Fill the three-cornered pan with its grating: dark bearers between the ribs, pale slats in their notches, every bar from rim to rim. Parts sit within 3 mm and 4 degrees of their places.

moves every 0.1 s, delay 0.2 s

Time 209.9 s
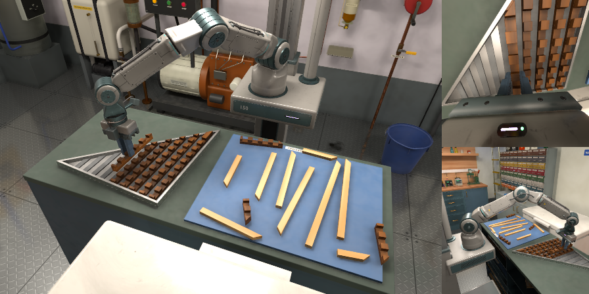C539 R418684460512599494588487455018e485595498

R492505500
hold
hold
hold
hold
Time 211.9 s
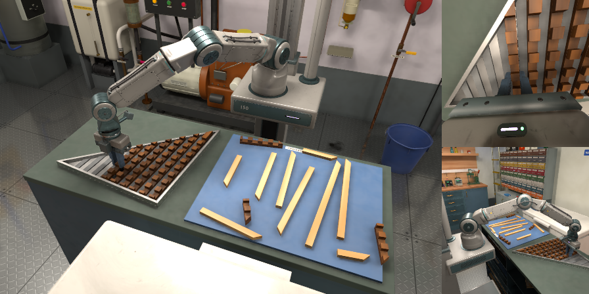C539 R412695460502600499589498455018e485602494

hold
R498501499500500501512
hold
hold
hold
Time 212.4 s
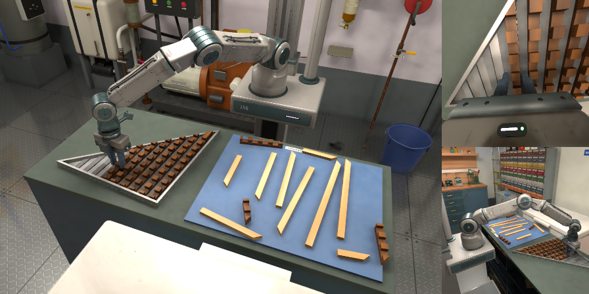C539 R411696460501600499589499455030e485602494

R501496500
R500489500
R500481500
R500475500
R505475501501497499500
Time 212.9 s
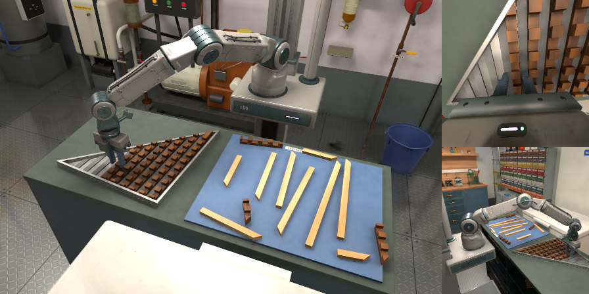C539 R411693459500600499589499455030e485601494

R512479503502493499500
R522485506503488498500
R532490508504484498500e523475495
R541495510506481498500
R548498511506480499500
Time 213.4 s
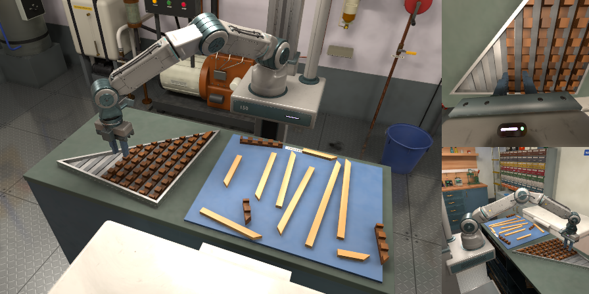C539 R419682462502600503595499468030e492590494

R551499512506480499500
R552499513506480499500
R552500512507480499500
R552500512507480500500
R552500512507480501500
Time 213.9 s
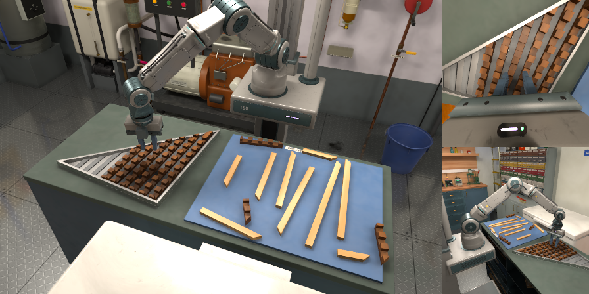C539 R441682467501599513600499499030e506578494

R552500512506481501500
R552500512506481501500
R552500512506480501500e539481505
R552500512506480502500
R552500512506480503500
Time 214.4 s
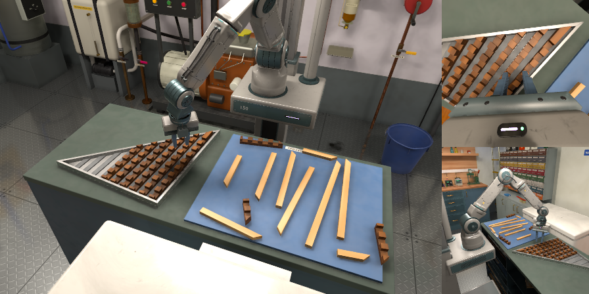C539 R470682474491597523593500536030e527564496

R552500512506481503500
R552500512505481503500
R552500512505480503500
R552500512505480504500
R552501512504480504500
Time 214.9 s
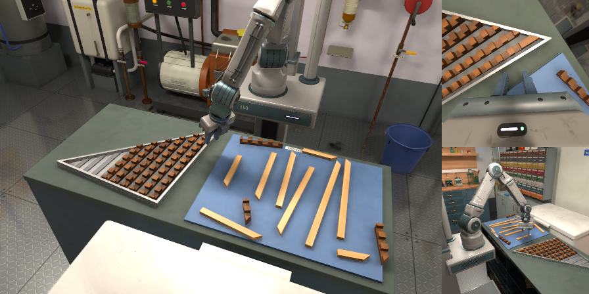C539 R496682480477594526575500566030e547556502

R553501512504481504500
R552501512504481504500
R552501512503480505500e542496519
R550502511503480505500e542498520
R548503511502480505500
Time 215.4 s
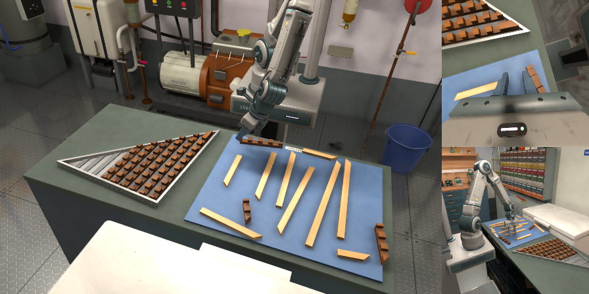C539 R520682485463590523552500586030e563553509

R542504509502482505500
R534506508502484505500
R526507506501489503500
R518507504501493502500
R510504502
